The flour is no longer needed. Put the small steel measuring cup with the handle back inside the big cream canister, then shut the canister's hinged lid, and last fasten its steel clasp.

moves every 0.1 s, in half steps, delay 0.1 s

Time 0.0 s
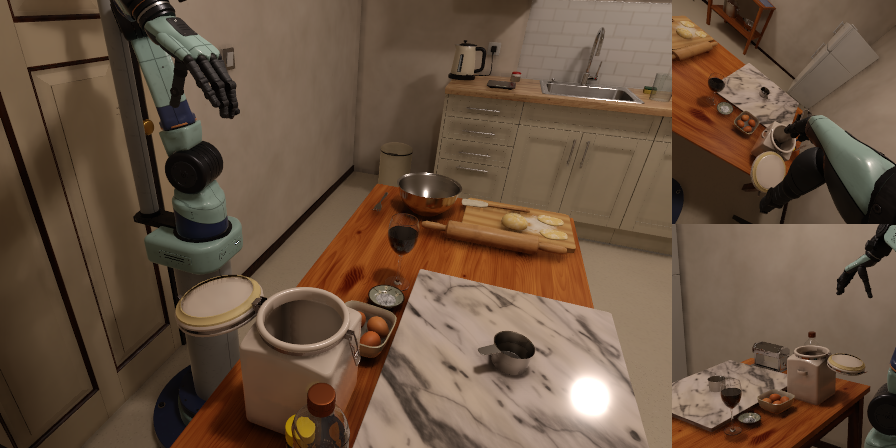C529 R444544435500600500593500464096t515488623i521606624m504606625r487607622l472604602e385515529

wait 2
Ri501500500r500489501l500498501
Ri502500500m501500500r500458494l502476507
Rm502500500r502436467l506446496
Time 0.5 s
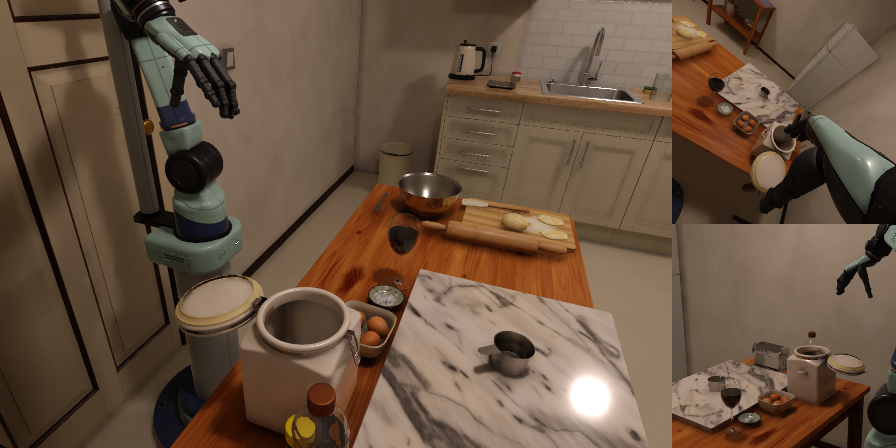C529 R444544435500600500593500464096t515488623i521606624m504606625r487605622l472604602e385515529

Rm502500500r503447447l507438468
Ri501500500r502475452l504461454
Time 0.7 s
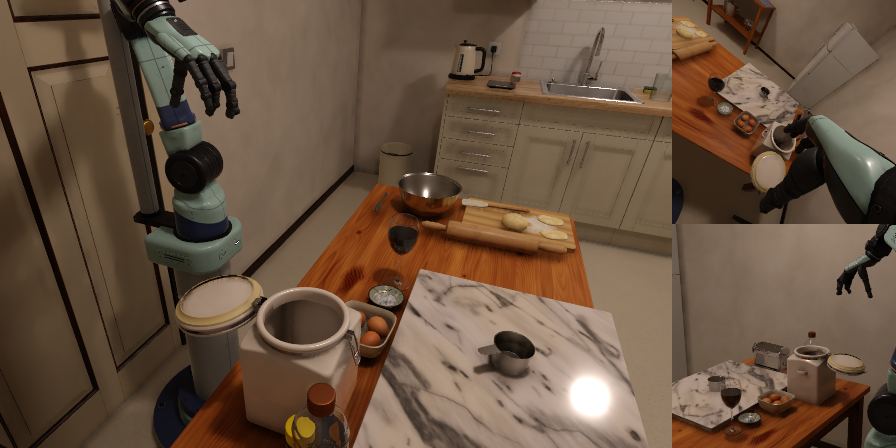C529 R444544435500600500593500464096t515488623i523605624m505606625r488552605l476565606e385515529

Rl501488464
Rl501500483
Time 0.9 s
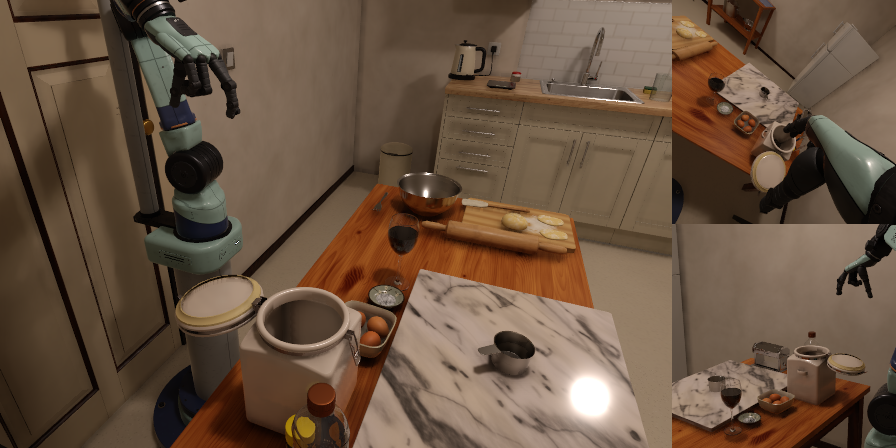C529 R444544435500600500593500464096t515488623i523606624m506606625r490539574l478538578e385515529

Rt500501500i500499500m500499500r500500498l501500495
R506504498t500512501i500485501m500488500l501500496
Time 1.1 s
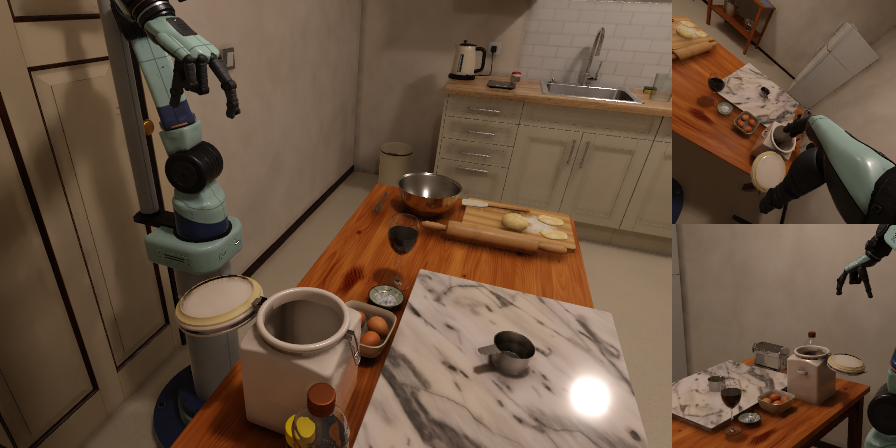C529 R444544435500600500593500464096t515488623i524605624m506606625r490540567l478539563e385515529

R518510498
R539522493499500498500t500514501i500487500m500488500
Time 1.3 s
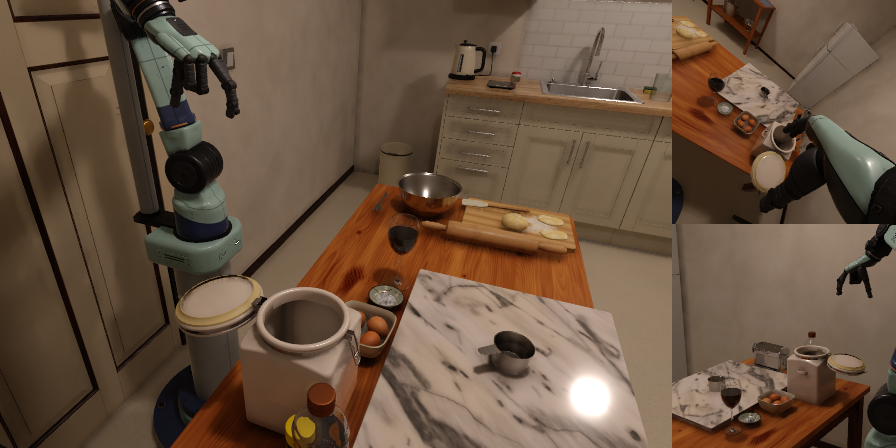C529 R444544435500600500593500464089t515494624i524597626m506600625r490540567l479539560e385515529

R563536489t500512500i500489500m500488500
R587550483498500497500t500513500i500488500m500488500
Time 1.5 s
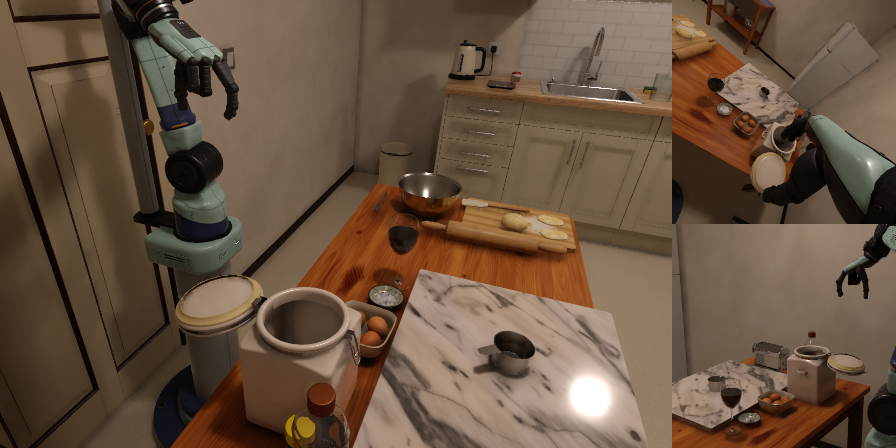C529 R446545435500600500593500464077t515500624i524590625m506595625r490540566l479539559e386515529

R609562480t500513500i500488500m500488500
R621568476499502496500t500511500i500495500m500488500
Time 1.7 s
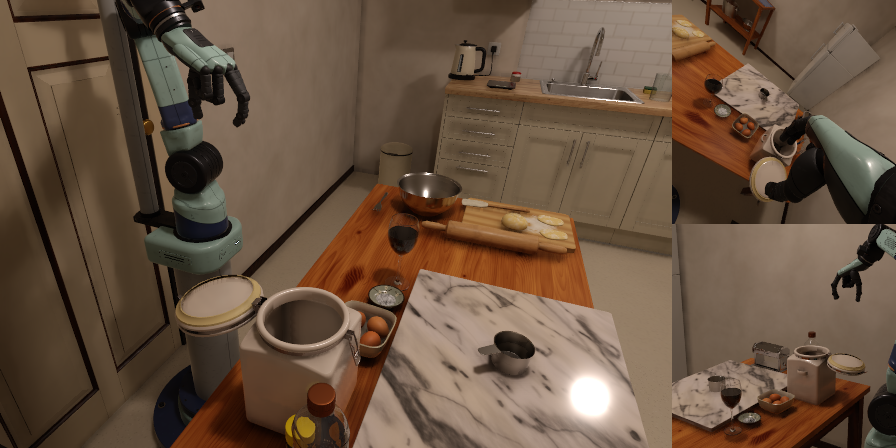C529 R454550433501600499593499464058t515510624i524581625m506585625r490540566l479539559e392514527

R627572478498502494500t500503500i500496500m500495500
R629572476t500502500m500495500
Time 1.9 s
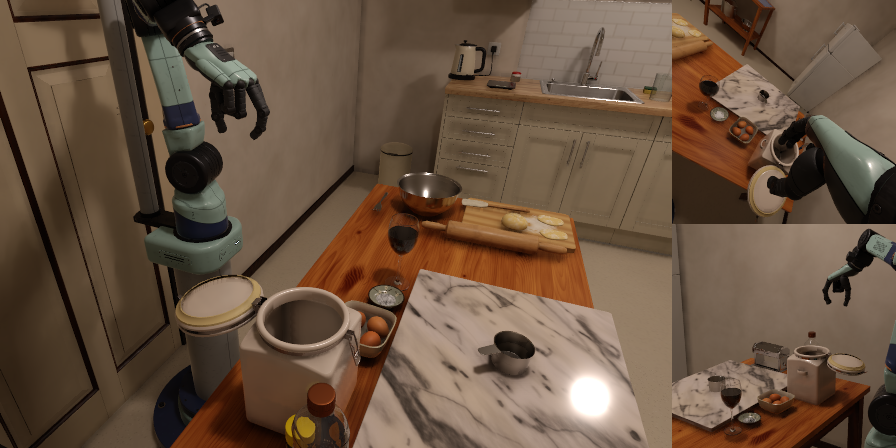C529 R462554432501600499593499464048t515515624i524578625m506580625r490540566l479539559e396513526

R627574478497500495500t500499500i500499500m500499500
R628574475497502495500t500510499i500495500m500494499r500501498l500500499
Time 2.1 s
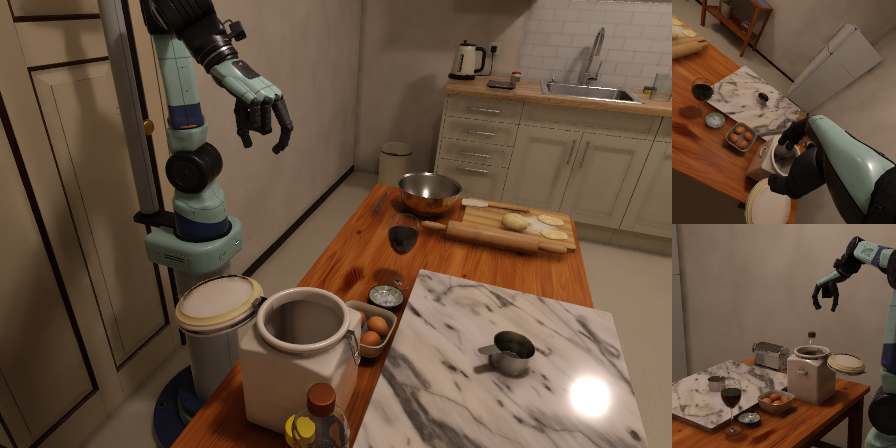C529 R472560430503600499593497463045t515516624i524576625m506577625r490540566l479539559e405512524

R628574475497502495500t500501500i500499500m500499500r500501500l500499500
R628574475498502494500t501511498i500494499m500495498r500501498l500500499
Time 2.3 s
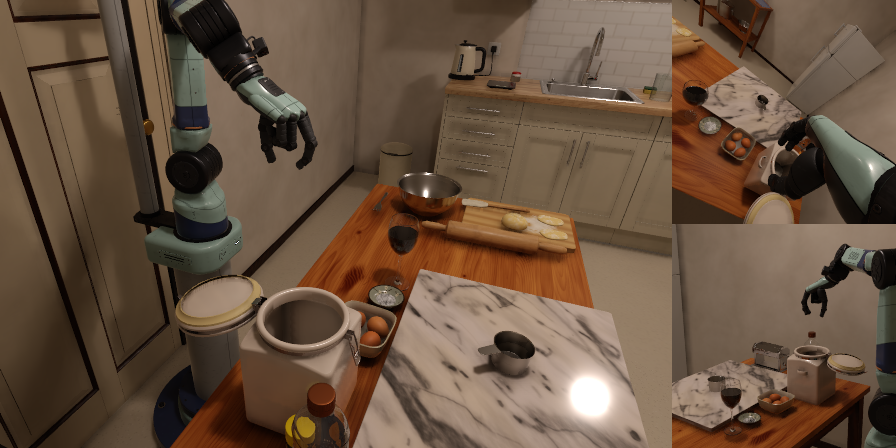C529 R482566428504600499593496463043t515517624i524575625m506575625r490540566l479539559e415513523

R629574476498500494500t500497500i500502500m500502500r500500501l500500501
R629574476498500494500e614532472
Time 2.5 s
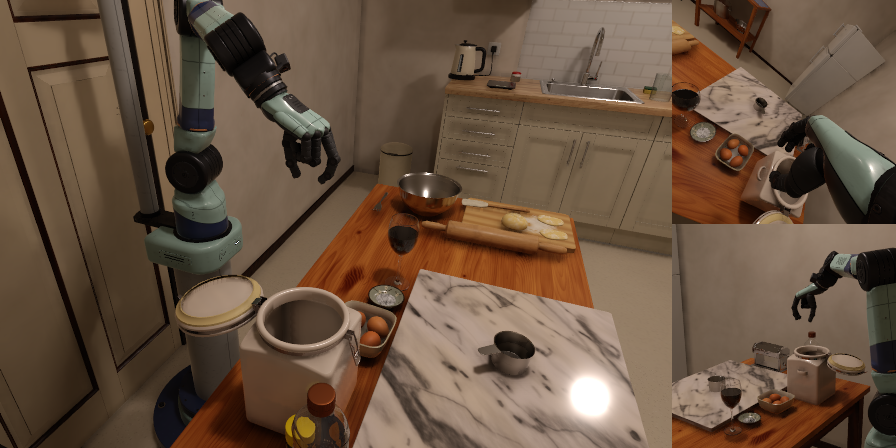C529 R495573426505600498593494463034t515523624i524572625m506572624r490541565l478539559e429515520

R629574476497500495500e610536470
R629572476497502495500i500501500e607542469
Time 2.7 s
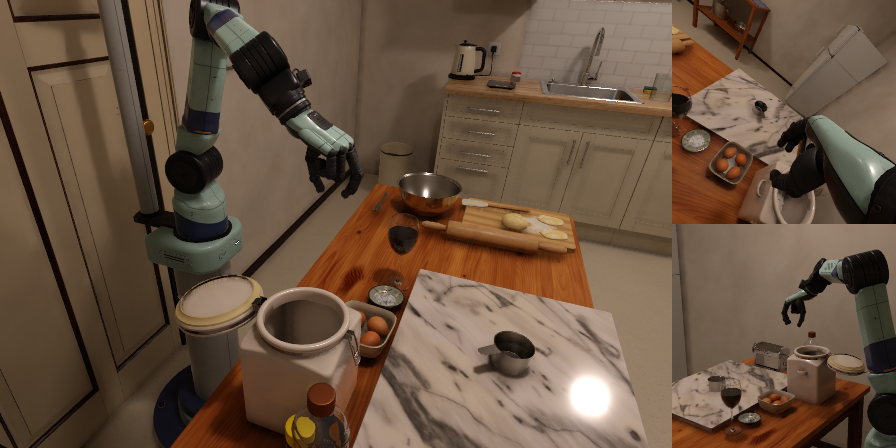C529 R503578424506600498593493463038t515521624i524574625m506574625r490540566l478539559e434516518

R629572476497502495500e600546466
R629572476497502492500e595550465
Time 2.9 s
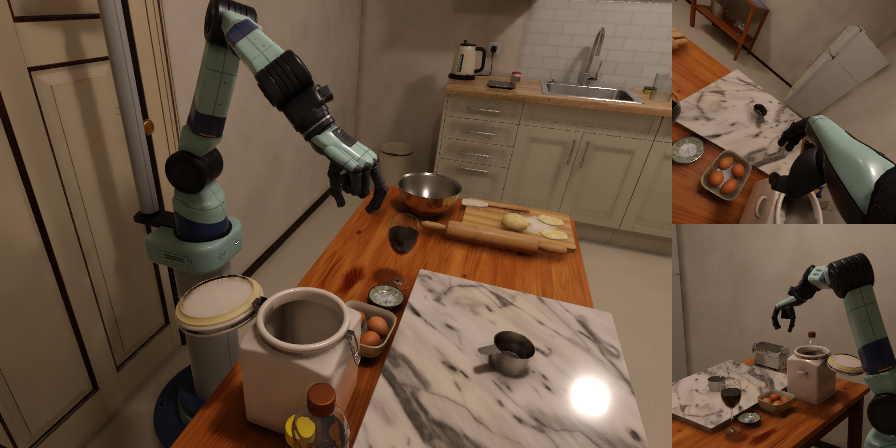C529 R516585422508600497592492462041t515519624i524575625m506575625r490540566l478539560e447521515

R630574475
R629574476497500492500
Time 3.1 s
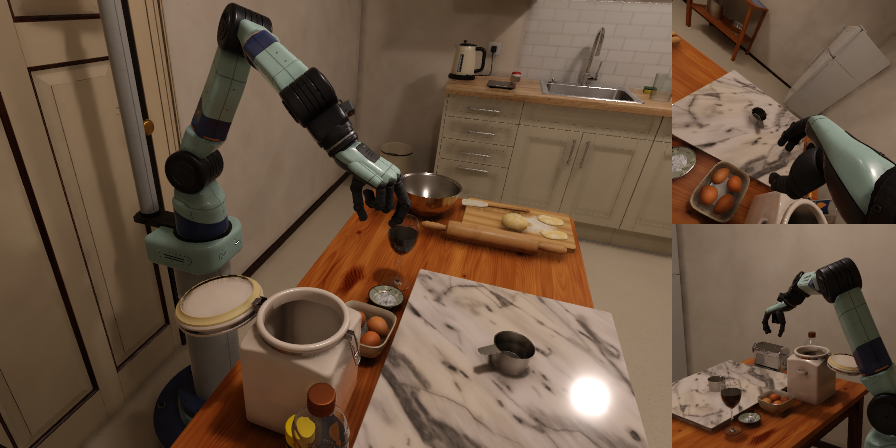C529 R526591420509600496592490462041t515518624i524575625m506575625r490540566l478539560e455525512

R630574478
R629572476497500495500
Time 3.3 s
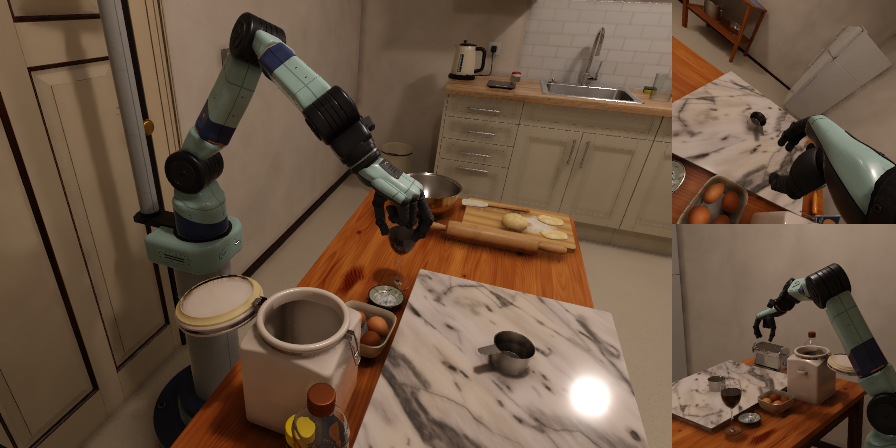C529 R534595418510599496592489462041t515518624i524575625m506575625r490540566l478539560e458528510

R631572477498500494500
R629572476498502494500e581586460
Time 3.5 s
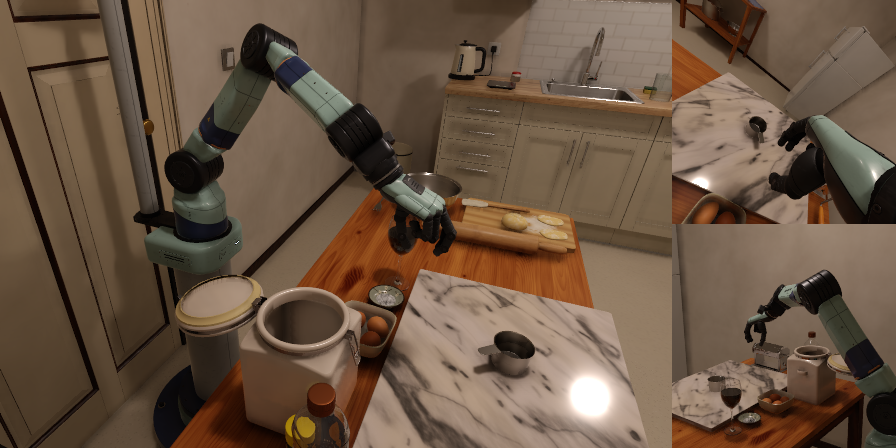C529 R547603416511599495592488462041t515518624i524575625m506575625r490540566l478539560e468537505

R629572476497502492500e579594459
R625574479
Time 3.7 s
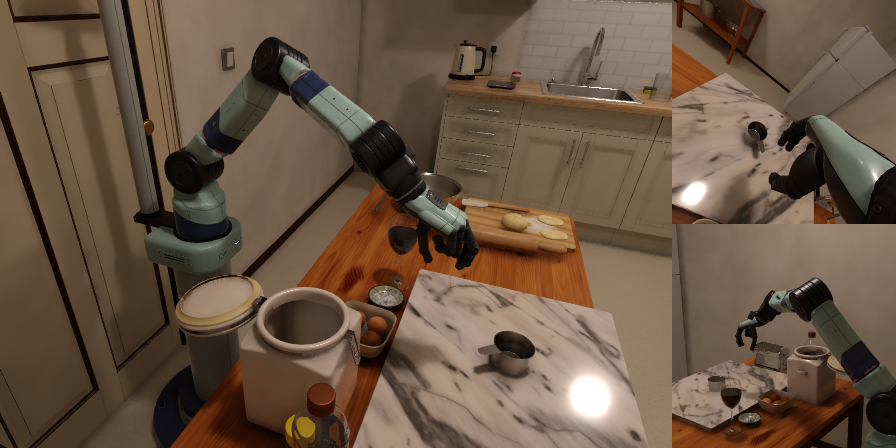C529 R555607414512599495592487462041t515518624i524575625m506575625r490540566l478539560e471540503

R618576479497500495500
R600582481
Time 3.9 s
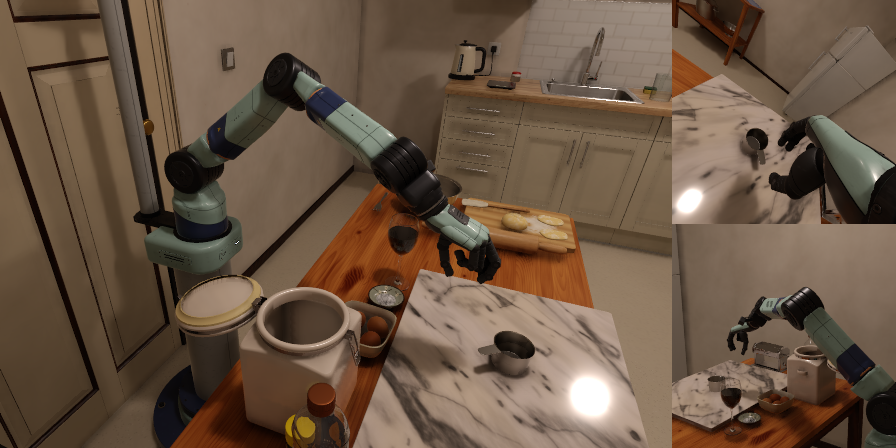C529 R565613412514599494591485462041t515518624i524575625m506575625r490540566l478539560e478548500

R581586484498500494500
R554588488
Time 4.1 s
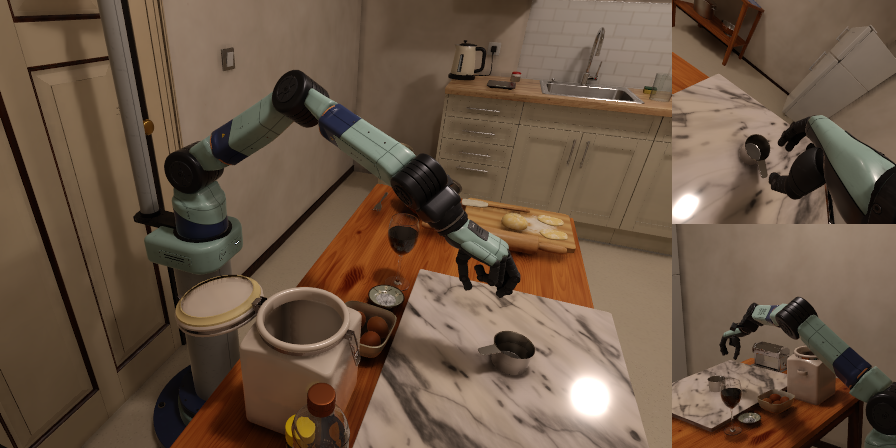C529 R576621410514599494591484462041t515518624i524575625m506575625r490540566l478539560e484560494

R533584492
R517570496
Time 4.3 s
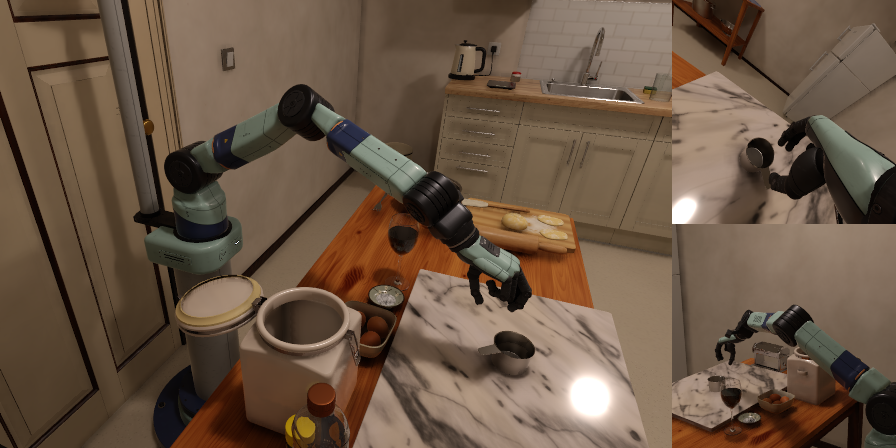C529 R579627409515599494591483462041t515518624i524575625m506575625r490540566l478539560e485562493

R508552497
R503532498
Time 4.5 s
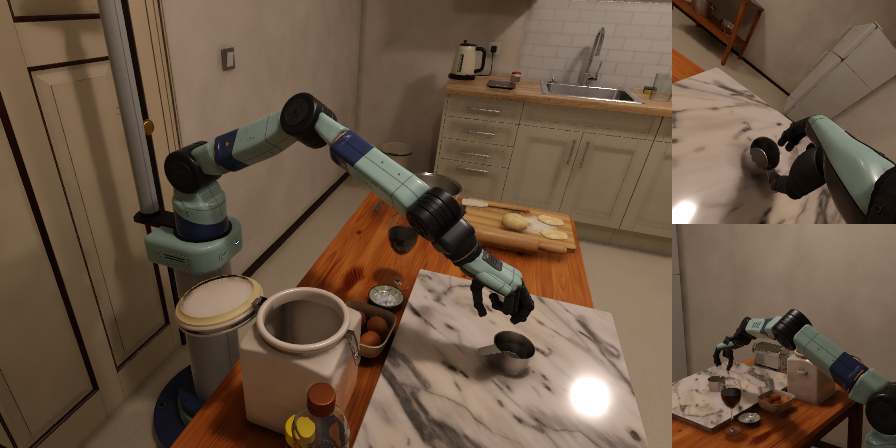C529 R581633409516598494591483462041t515518624i524575625m506575625r490540566l478539560e487566491

R502518499
hold
